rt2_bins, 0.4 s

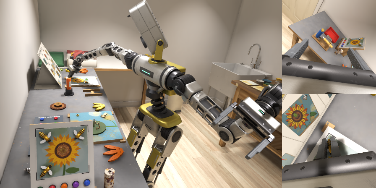R 233 -832 38, 24 -47 -85, -89 -45 -1, 11. L 300 618 351, 85 -10 -51, 14 -90 41, 110. Base. Camera 826 822 660, -59 -70 -39, -79 60 12

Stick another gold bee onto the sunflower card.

0 127 128 127 128 128 128 203 128 128 128 128 128 128 0 128 128 128
